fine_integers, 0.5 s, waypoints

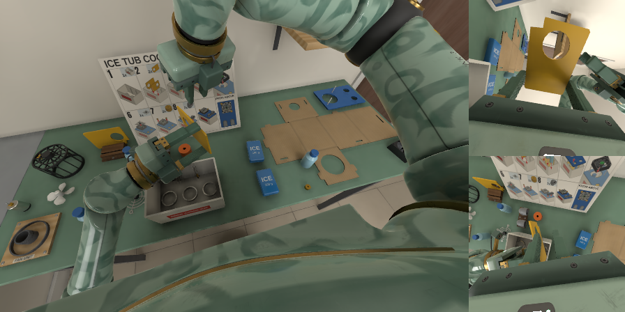R 454 -21 297, 37 17 -91, 39 -92 -1, 25. L 392 1 213, 38 -92 2, -1 1 100, 81. Base. Camera 147 -19 518, 50 -15 -85, -28 -96 0
45354,-2143,29700,-29255,-5866,-6200,2460,39191,126,21311,15330,2994,3133,8090,0,0,0

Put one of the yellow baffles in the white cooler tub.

43503,699,30814,-29602,-6503,-4968,2460,39171,108,21350,15334,2984,3138,7297,22,-3,0
